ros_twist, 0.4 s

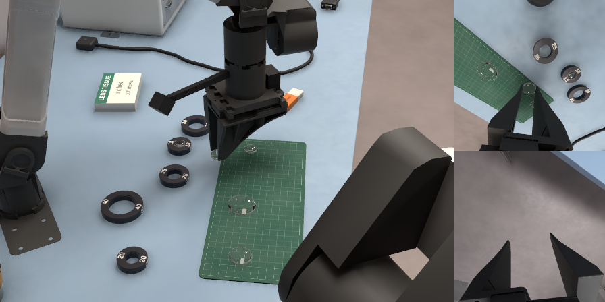R 396 -294 116, 0 2 -100, 1 100 2, 75. L 343 234 46, 0 0 -100, 3 100 0, 24. Camera 30 -460 626, 34 72 -61, 90 -44 -2

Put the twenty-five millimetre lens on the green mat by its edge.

right_twist: {linear: {x: 0.000, y: 0.000, z: 0.000}, angular: {x: 0.00, y: 0.00, z: 0.00}}
right_gripper: {position: 0.075}
left_twist: {linear: {x: 0.077, y: -0.021, z: -0.067}, angular: {x: 0.00, y: 0.04, z: 0.00}}
left_gripper: {position: 0.022}
